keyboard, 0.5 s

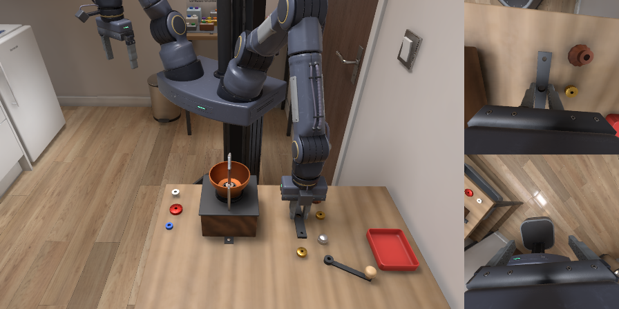R -341 372 971, 0 100 0, -79 0 61, 110. L 184 666 606, 0 100 0, 100 0 -1, 24. Base. Camera 1500, 0 61 80, 100 0 0

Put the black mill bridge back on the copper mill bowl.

L> a16 r77 x8
